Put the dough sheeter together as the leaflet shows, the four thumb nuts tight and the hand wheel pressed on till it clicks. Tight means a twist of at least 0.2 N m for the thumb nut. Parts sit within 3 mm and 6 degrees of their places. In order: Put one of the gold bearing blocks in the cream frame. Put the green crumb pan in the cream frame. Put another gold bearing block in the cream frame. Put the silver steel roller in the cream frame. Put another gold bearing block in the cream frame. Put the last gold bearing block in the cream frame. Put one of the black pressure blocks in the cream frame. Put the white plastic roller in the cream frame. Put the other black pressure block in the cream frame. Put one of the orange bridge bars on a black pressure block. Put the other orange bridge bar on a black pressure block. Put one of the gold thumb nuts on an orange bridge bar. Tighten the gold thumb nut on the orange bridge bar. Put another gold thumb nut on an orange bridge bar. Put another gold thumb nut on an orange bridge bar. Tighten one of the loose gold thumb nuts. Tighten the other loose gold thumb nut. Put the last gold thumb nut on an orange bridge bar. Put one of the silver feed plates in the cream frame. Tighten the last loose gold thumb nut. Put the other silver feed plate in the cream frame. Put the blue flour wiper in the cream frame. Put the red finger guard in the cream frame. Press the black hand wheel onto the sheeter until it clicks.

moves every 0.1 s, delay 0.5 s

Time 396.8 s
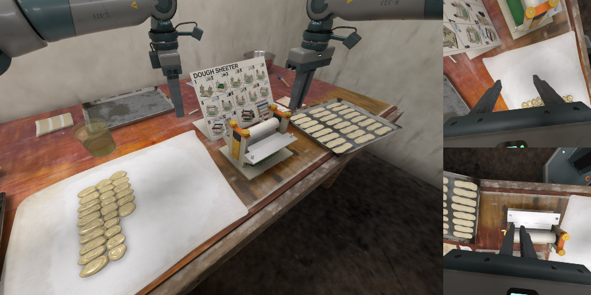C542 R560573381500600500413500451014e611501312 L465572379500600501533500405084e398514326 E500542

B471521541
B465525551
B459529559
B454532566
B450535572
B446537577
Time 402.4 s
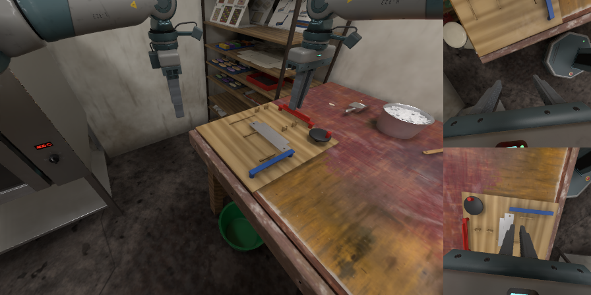C542 R560572381500600500413500451014e611500312 L465572379501600500533500405084e398514326 E500542

hold
hold
R499505505500500500540
R497512514500500500540
R495524528500499500540
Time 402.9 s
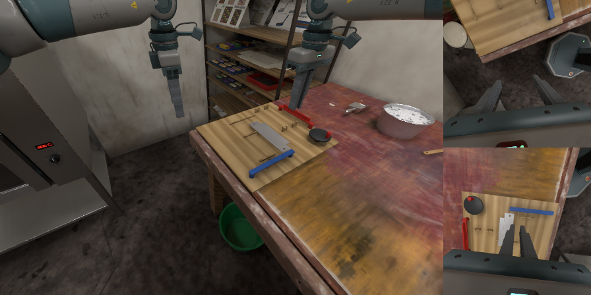C542 R560573382500600500413500451014e611501312 L465572379500600501533500405084e398514327 E500542

R493534540500499500534
R491541548
R490544552501499500500
R490545553501498500500
R491546551
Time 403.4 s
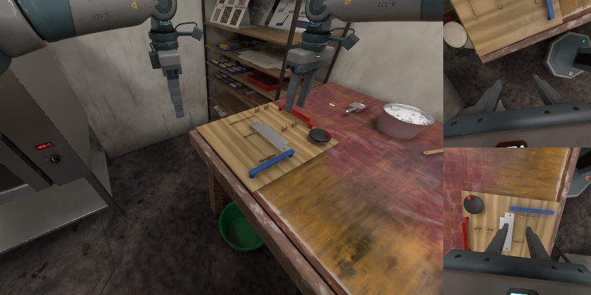C542 R560574383500600500413500451054e610502314 L465572379500600501533500405084e398514327 E500542

R493548543
R494549533
R497544520
R498535509
R500521502
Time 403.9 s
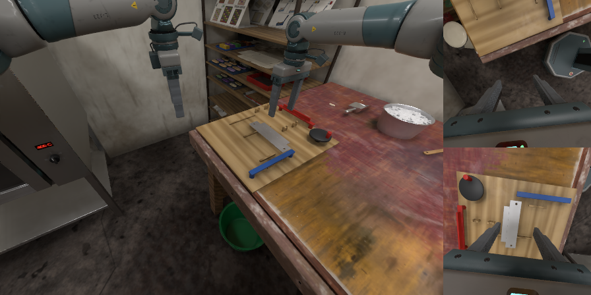C542 R557590402500600499414499450088e597515327 L465572379500600501533500405084e398514326 E500542

hold
hold
R500500499
hold
hold
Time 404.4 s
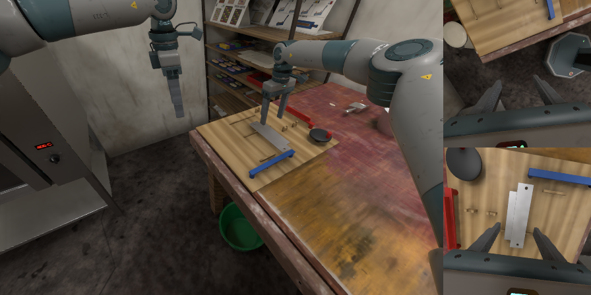C542 R555609415500600499414499449088e586530336 L465572379500600501533500405084e398514326 E500542

R500508499e494505502
R500518499
R500529499501499499500
R499534499
R500530499
R500522499
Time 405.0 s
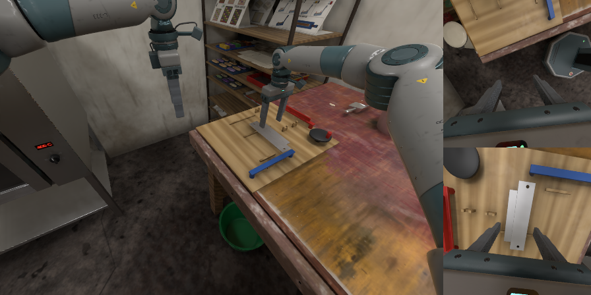C542 R555612415500600500414500449088e586532336 L465572379500600501533500405084e398514326 E500542

R500512498
hold
hold
R500499499500500500460
R500499499500500500460
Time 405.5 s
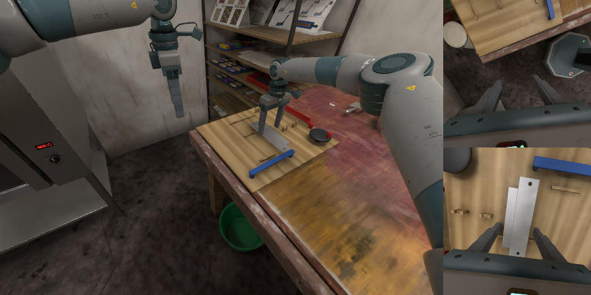C542 R555622416501600500415501448088e585536337 L465572379500600500533500405084e398514326 E500542

R500499499500500500460
R500499498500500500490
R500499498500500500490
R500499498500500500490
hold
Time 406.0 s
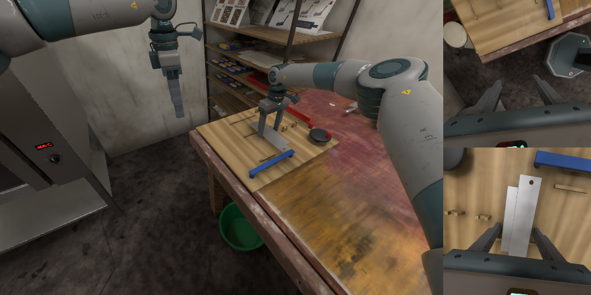C542 R555625416501600501415501448073e586538338 L465572379500600501533500405084e398514326 E500542

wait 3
R500492499 L499499500501494493460
R500482499 L499499501502487486460
R500465499 L497498503501480478460
R499449498 L496497503500476472480
R495439495 L495497503498474469500
R490438492500502500500 L496496504497473467500
R482447487499513501500 L496495504494474466500
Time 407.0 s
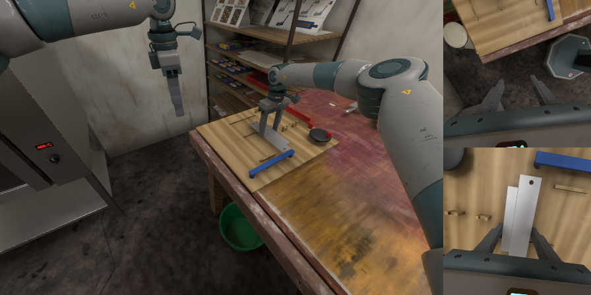C542 R554625415500600500415501448074e585538337 L465572379503600501535500406054e397514326 E500542

R474457482499526501500 L496494504492475466500
R465463476499537501500e486470494 L496493504490477466500e461538475
R458464471499541501500e483466492 L496493504488478465500e465538476
R454463468498542501500 L496492504486480465500
R453463467498543501500 L496491503484482465500
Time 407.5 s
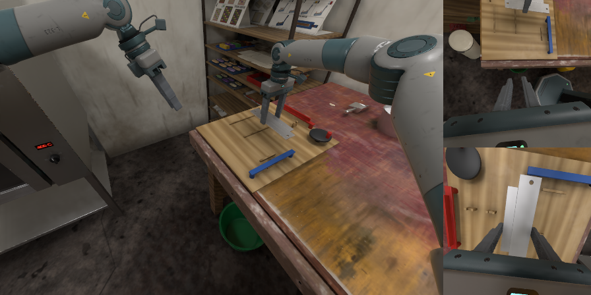C542 R553605414500600501414501449074e586528335 L464572381541591507561479424024e378524319 E500542

R452463467498543501500 L497490503483484465500
R453463468498543501500 L498491503481486464500
R453463467498543501500 L499491503480488464500
R454463467497543501500 L499490502479491464500
R453464467497542501500 L501489502479493464500
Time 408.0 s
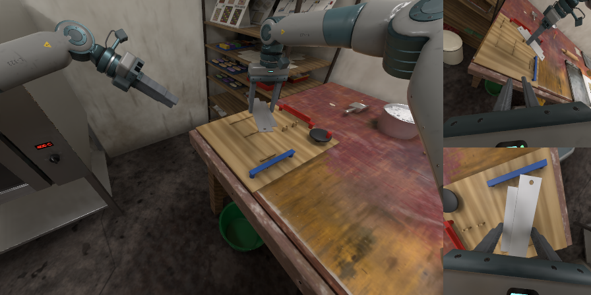C542 R537589405499600500400499499074e582514332 L462569383576564513561437452024e361539308 E500542

R455465468497541500500e472479490 L505490502480496465500
R461469473498535500500 L521493500485498474500
R470476479498528500500 L537495498
R483485487499517501500 L544497496
L540498496
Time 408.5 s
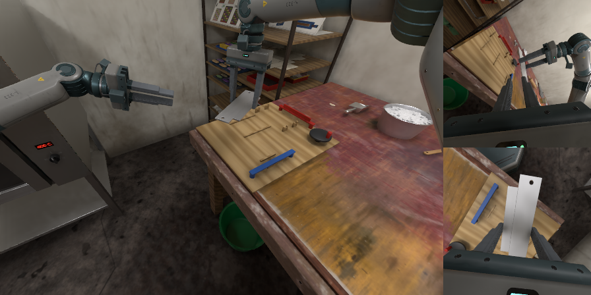C542 R518574392497600498418498557074e573500326 L461565385596524516527405483024e354556301 E500542

L526499496
hold
hold
hold
R501498498500500500500
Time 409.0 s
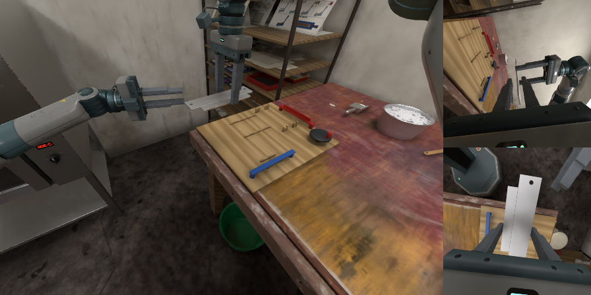C542 R504565384496600497448500585074e564491322 L471564385599500517500400500024e357570303 E500542

hold
L502499499
hold
R502498498 L503499499
L503499499
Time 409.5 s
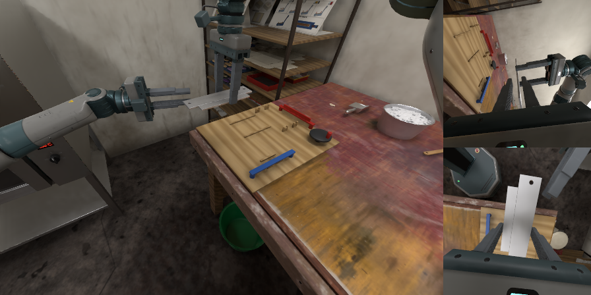C542 R503564383496600497449500586074e564491322 L476564384599500517500400500024e359570305 E500542

hold
hold
R502499499
hold
hold
L509498498
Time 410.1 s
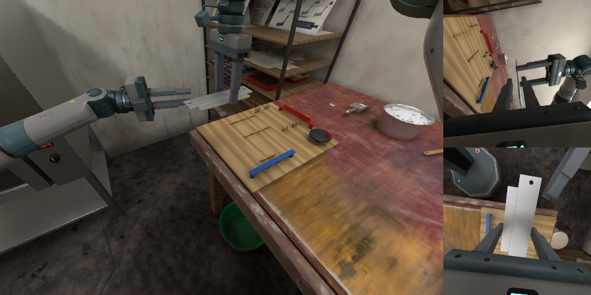C542 R504564383496600497449500586074e564491322 L476564384599500517500400500024e359570305 E500542

L518497497
L527497496
L532497496
L534498496e514497516
L534499496
L532499496
L528499496
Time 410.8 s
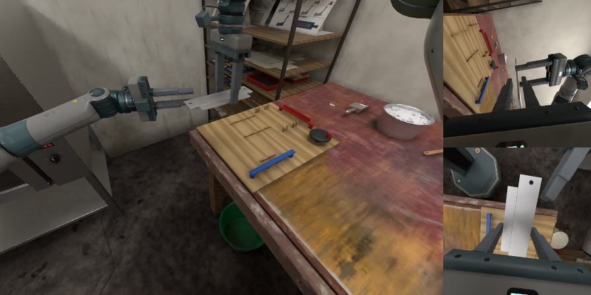C542 R504564383496600497449500586074e565491322 L479563384599500517500400500024e360570306 E500542

L519499497
L511499497
hold
L502499499500500500476
L501499499
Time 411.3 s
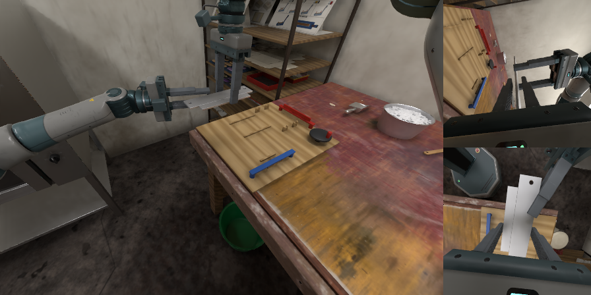C542 R504564383496600497449500586074e564491321 L492563383599500517500400500024e365569312 E500542

hold
hold
hold
hold
hold
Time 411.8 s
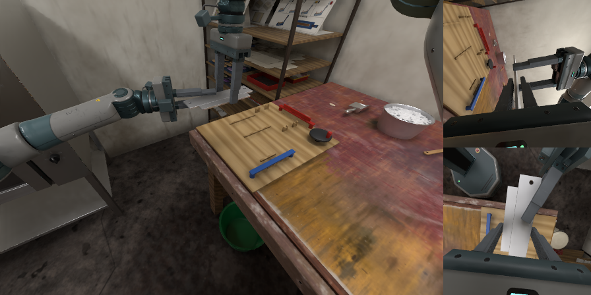C542 R504564383496600497449500586074e564491321 L496563383599500517500400500006e367569314 E500542

hold
L500497499
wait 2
R502500498500500500514
R502500498500500500510
hold
R501499499
hold
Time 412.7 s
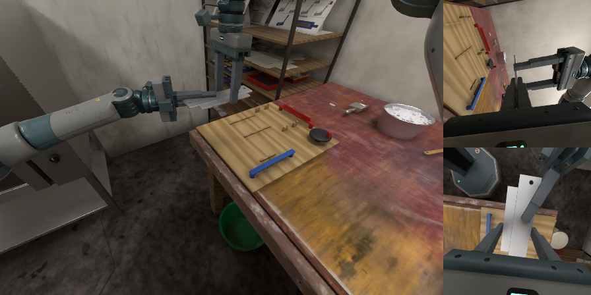C542 R504564383495600497449500586074e564491321 L496563383599501517501400500005e367568314 E500542

hold
R501493499
R501484498
R502473498500499500500
R505465497500498500500
R511467495501489500500 L495498497500502500500
R518478492501476501500 L485499496500505500500
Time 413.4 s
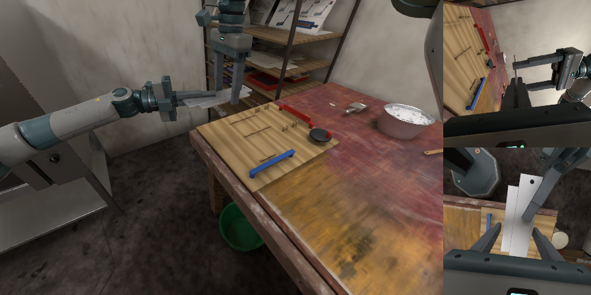C542 R504564383496600497449500586084e564491321 L495563383599500517500400500005e367568314 E500542

R525489490502464501500 L469499495500510499500
R530496489502458501500 L454499494500515499500
R532498488502455501500 L448499494500517499500
R533498487501455501500 L451498494501516499500
R533498487501454501500e536509499 L464499494501512499500
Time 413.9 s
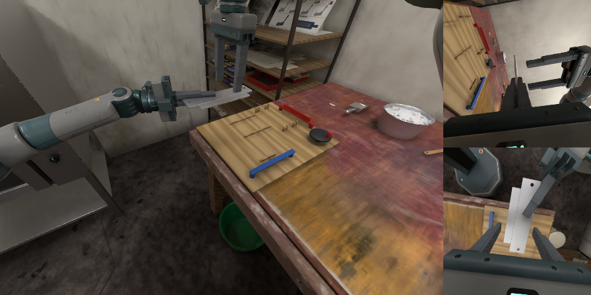C542 R505553382496600497444500583084e564488320 L495563382599500516500400500005e367568314 E500542

R534499488502455502500e535509499 L480498496
R533503488502455502500 L493498497500504500500
R532508487502455502500
R529514488502454501500
R526519490502454500500
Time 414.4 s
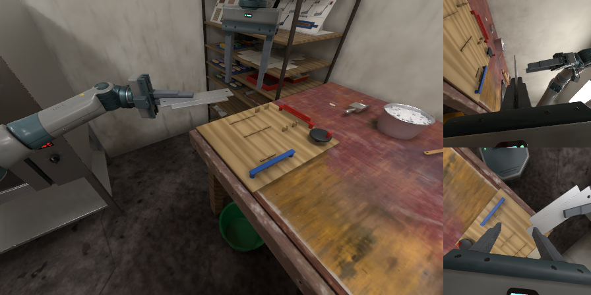C542 R517552378496600498407497536084e578489318 L476563381600500496500400500005e364570311 E500542

R521525491502454500500
R519532492502455500500e523525506
R518537492502455500477e522526506
R518540492502455500500
R517542492501455500500
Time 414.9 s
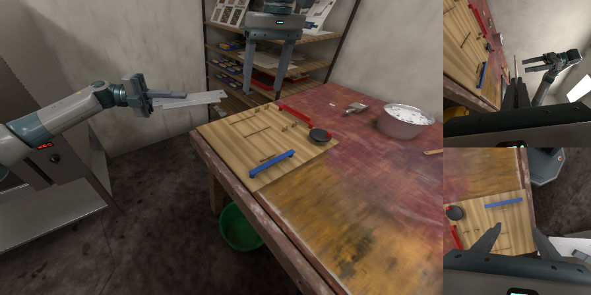C542 R530555374496600498404495472084e594494317 L473563380600500491500400500005e365570312 E500542

R517542492501455500500
R517543493501455500500
R516542493502454500500e518530504
R517542492501454499500
R517542492501454499500
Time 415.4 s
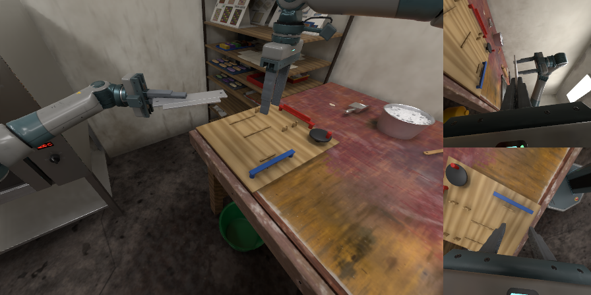C542 R537569371497600499440497420061e605504318 L473563380600500491500400500005e365570312 E500542

R515540493501455499500
R513536494501455500500
R511538495501462500500e510525502
R509545495500476500500
R507550496
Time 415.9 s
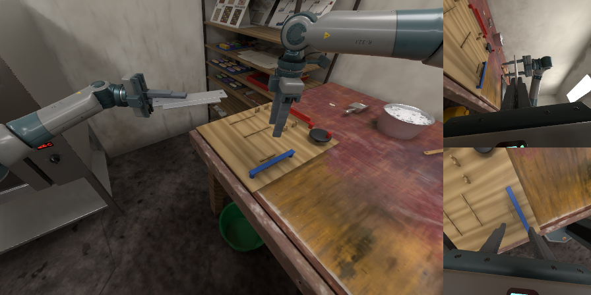C542 R544587368499600499501499400061e613516319 L473563380600500491500400500005e365570312 E500542

R504547497
R502535498
R501519498
R501507499501500500500
hold
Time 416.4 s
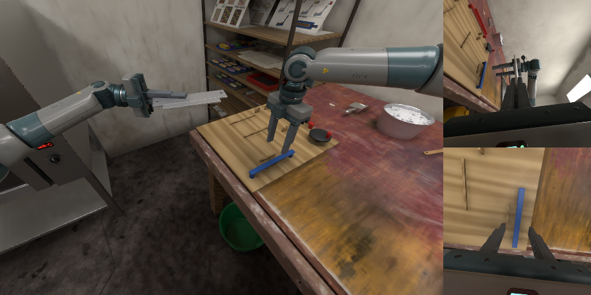C542 R548604366500600500551500414061e619527320 L473563380600500491500400500005e365570312 E500542

hold
R500499499
hold
hold
L501499499
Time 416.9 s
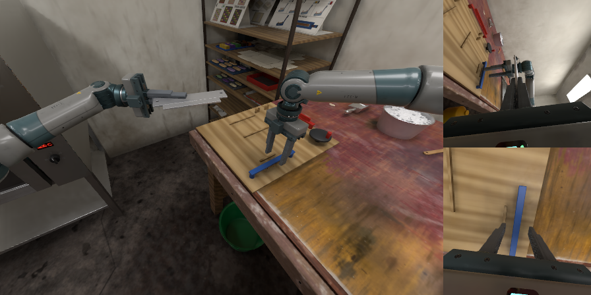C542 R549616366500600500552500415061e620535321 L473563380600500491500400500005e365570312 E500542

R499499499 L501500499
hold
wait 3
R501508499500500500472
R501517499
R501522499
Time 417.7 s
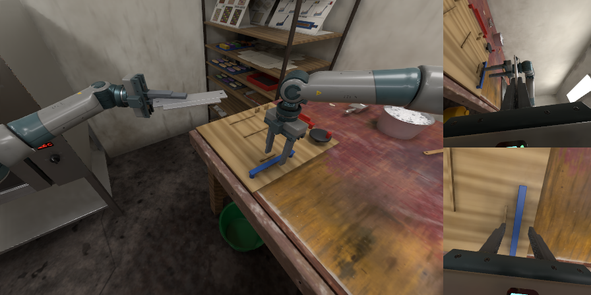C542 R549616366500600500552500415061e620535321 L473564380600500491500400500005e365570312 E500542

R501519500
R501512499
hold
hold
R500500499500500500468
hold
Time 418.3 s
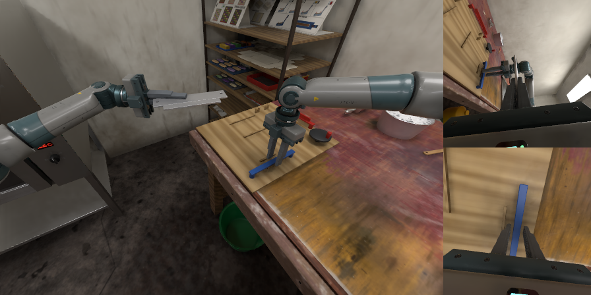C542 R549621366500600500552500415033e620537322 L473564380600500491500400500005e365570312 E500542

R500499499
hold
hold
hold
R500491499
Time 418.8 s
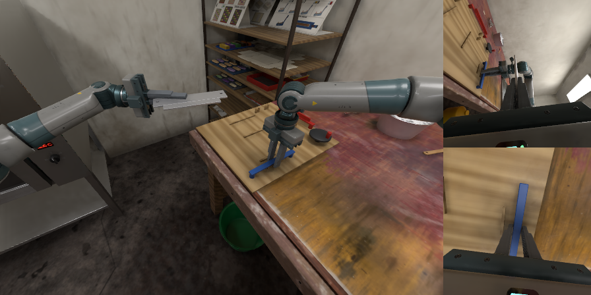C542 R549623366500600500552500415019e620539322 L473564380600500491500400500005e365570312 E500542

R500481499e500489498
R500463499e500480496
R502447499e500474494
R505435501500501500500e500469492
R511430505500503500500e501468490
R522431512500508500500e504470487
R535434519500513500500e506474486
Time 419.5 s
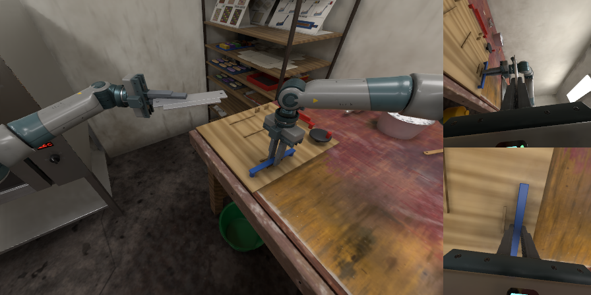C542 R549620366500600500552500415019e620538322 L473564380600500491500400500005e365570312 E500542

R543437524500516500500e507478486
R546440525500517500500e504480489
R540450521500514500500e501483492
R531462516500511500500
R518478509
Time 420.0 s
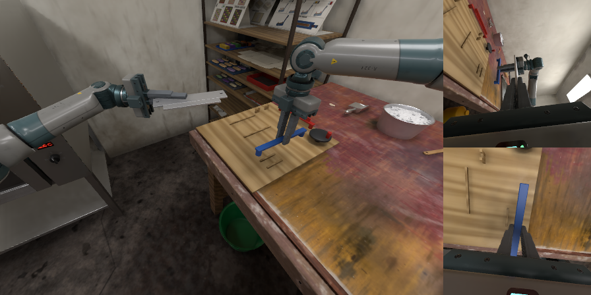C542 R553594369500600500548500412019e621525318 L473564380600500491500400500005e365570312 E500542

R509489504501503499500
hold
hold
hold
B497499497
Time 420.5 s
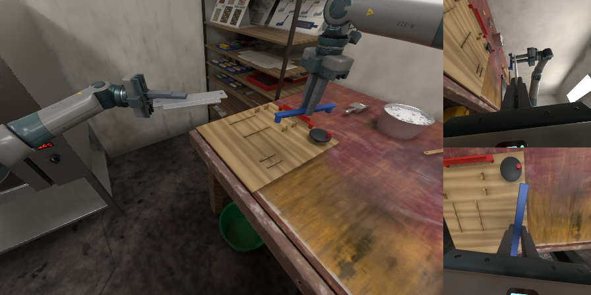C542 R569574378499600500529500404019e624517312 L473564380600500491500400500005e365570312 E500542

B490496488
B479492474
B467487460
B457484448
B448481437
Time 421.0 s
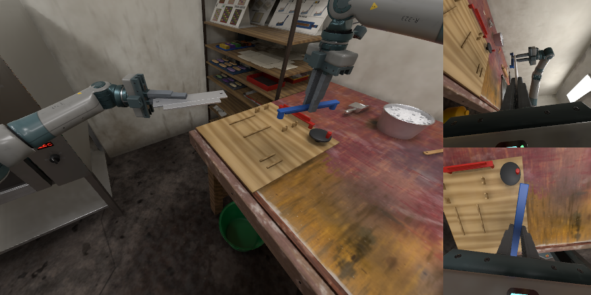C542 R571572378500600500528500404019e623516312 L473564380600500491500400500005e365570312 E500542

B442479429
B437478424
L500498499500499499500 B435478422
B436479422
B439479425
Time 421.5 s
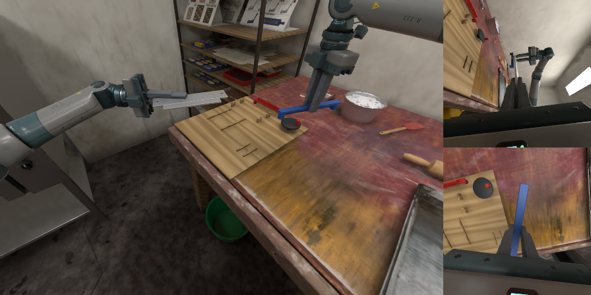C542 R571572378500600500528500404019e621516316 L473563379600500491500400500005e361570310 E500542

B443480430
B450482439
B460486450
R497499500 B470489462
B481493476
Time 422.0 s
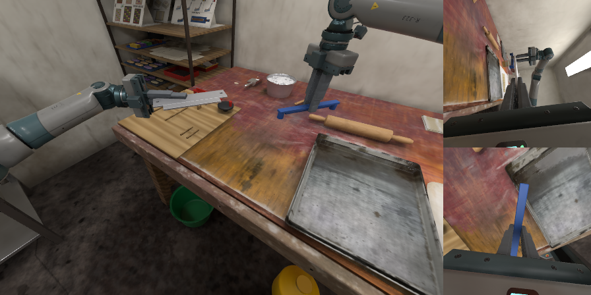C542 R570572378499600500528501404019e619516318 L473563380600500491499400500005e360570311 E500542

B492496490
B499496497
B502492497
B502486494
B501479491
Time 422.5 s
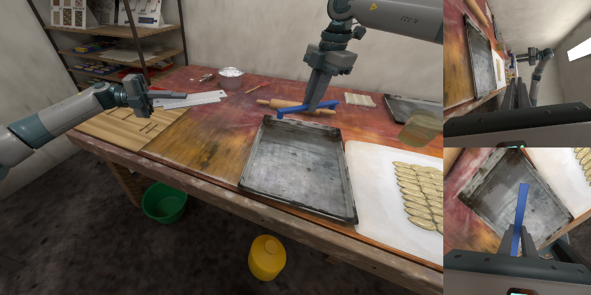C542 R570572379499600501528501404019e621516315 L473563381600499492499400500005e363571312 E500542

B500473488
B501467485
B502462483
B502457481
B501453478
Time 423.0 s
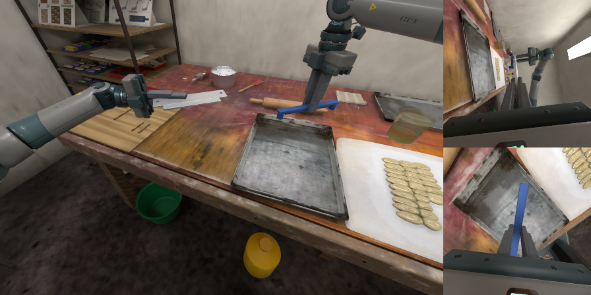C542 R571572378500600500528500404019e623516312 L473564380600499492499400500005e364571311 E500542

B501448475
B502443473
B502439472
B502436470
B501433469
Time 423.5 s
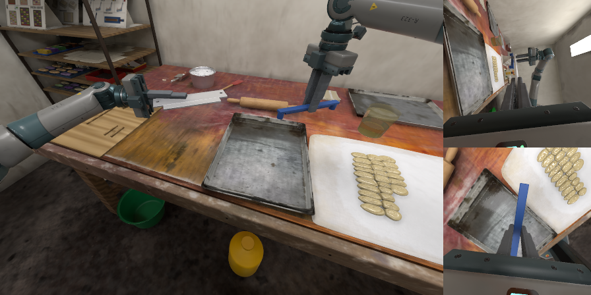C542 R571572378500600500528500404019e621516312 L473564380600499492499400500005e362571310 E500542

B501429467
B501427466
B502425465
B502424465
B502423464
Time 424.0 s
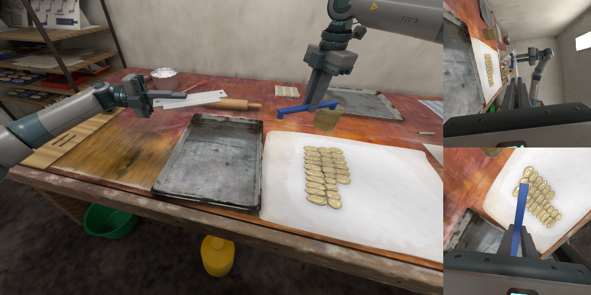C542 R571572378500600500528500404019e619516313 L473564380600499492499400500005e360571309 E500542

B501422464
B501422464
L501498497500500500500 B501422464
L500498498 B502424464
B502425465
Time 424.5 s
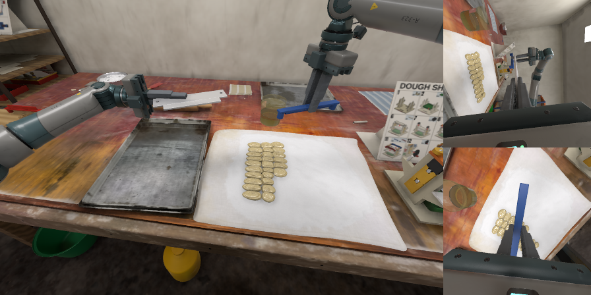C542 R571572378500600500528500404019e618516313 L473564380600499492499400500005e359571309 E500542

B501427466
B501428467
B501431468
B502435469
B502438471
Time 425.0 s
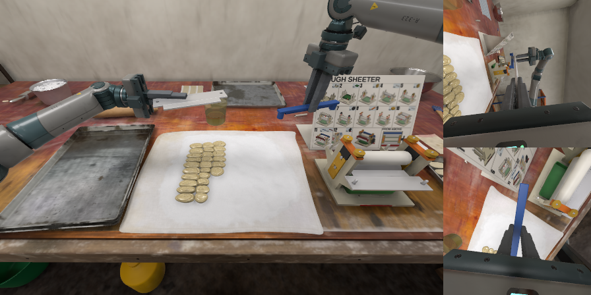C542 R570572378500600500528500404019e618516313 L473563380600499491499400500005e359570309 E500542

B502442473
B501446475
B501451477
B501456479
B502461481
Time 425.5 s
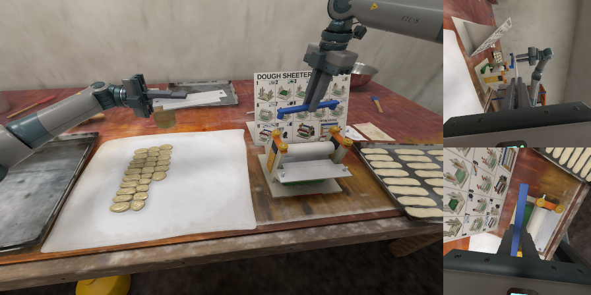C542 R570572378499600500528500404019e619516313 L473563380600500491500400500005e360570310 E500542

B501466484
B501471487
B501477490
B501484492
B501490495
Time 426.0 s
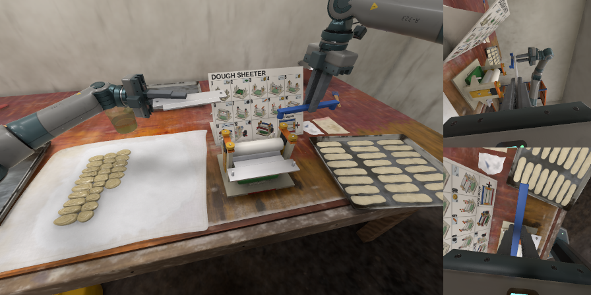C542 R570572378499600500528501404019e620516313 L473563380600500492500400500005e361570310 E500542

hold
hold
hold
hold
hold
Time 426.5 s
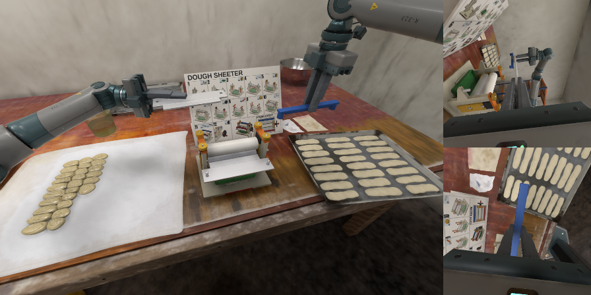C542 R570572378499600500528500404019e622516312 L473563380600500492500400500005e363570311 E500542

hold
L509499502
L520499505500501500500
L537499511500502500500
R499499499 L550500516500502500500
